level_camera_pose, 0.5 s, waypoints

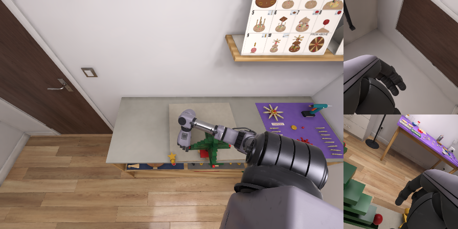R 93 860 304, 2 100 -1, -20 -1 -98, 25, tips 15 19 124, 23 74 125, 5 44 74, -11 40 66, -27 38 59. L -423 549 -167, -64 72 27, 57 68 -47, 42, tips 15 -18 124, 23 -76 125, 5 -75 125, -13 -76 122, -34 -76 109. Base. Head -60 58. Camera 994, 0 84 54, 100 0 0
R523715326502600499480499402025t500500500i500500500m500500500r500500500l500500500 L394637208436572527557568453042t500500500i500500500m500500500r500500500l500500500 B500500500 E500500

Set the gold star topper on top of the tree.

R511717324511598483430495428026t500499500i500501500 L394637208436572527557567453042m500501500
